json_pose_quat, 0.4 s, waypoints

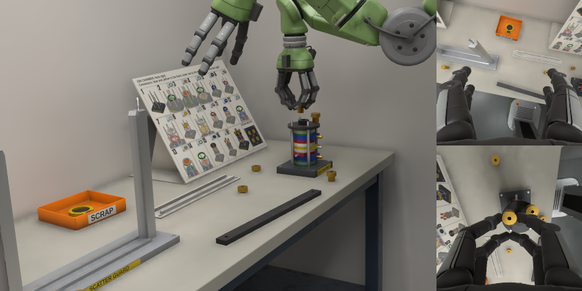R 529 -143 174, 0 -1 -100, -100 9 0, 19, tips 19 -17 147, 18 18 146, -18 7 143, -18 -6 143. L 469 322 348, 46 8 -88, 17 -98 0, 126, tips 18 74 147, 18 -74 147, -18 -74 147, -18 74 147. Base. Camera -234 1352 478, 55 -80 -23, -83 -55 -5
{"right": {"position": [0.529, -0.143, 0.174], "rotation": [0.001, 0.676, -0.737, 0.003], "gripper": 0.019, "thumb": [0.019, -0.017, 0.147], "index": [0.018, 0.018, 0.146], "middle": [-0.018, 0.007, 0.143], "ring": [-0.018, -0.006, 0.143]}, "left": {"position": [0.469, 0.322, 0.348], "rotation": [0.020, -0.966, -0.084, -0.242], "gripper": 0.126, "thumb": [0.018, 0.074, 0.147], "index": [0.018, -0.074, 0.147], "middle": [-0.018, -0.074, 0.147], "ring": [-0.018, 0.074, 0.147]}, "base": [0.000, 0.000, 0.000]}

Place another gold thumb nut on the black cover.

{"right": {"position": [0.529, -0.142, 0.169], "rotation": [-0.001, 0.676, -0.737, 0.002], "gripper": 0.004, "thumb": [0.019, -0.007, 0.143], "index": [0.018, 0.003, 0.141], "middle": [-0.018, 0.002, 0.141], "ring": [-0.018, 0.000, 0.141]}, "left": {"position": [0.469, 0.321, 0.348], "rotation": [0.020, -0.966, -0.084, -0.243]}}
